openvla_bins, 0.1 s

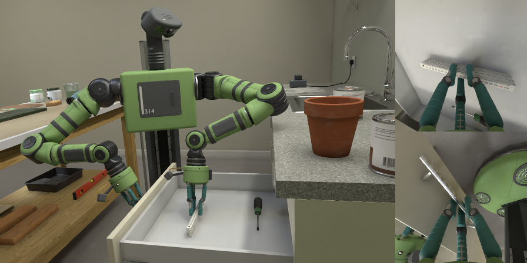R -187 262 1040, 51 85 10, -83 46 31, 18. L -8 258 1000, -2 100 -9, -29 8 96, 22. Camera 515, -6 -97 -23

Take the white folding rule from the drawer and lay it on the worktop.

128 128 128 128 128 128 0 128 124 127 128 128 128 0
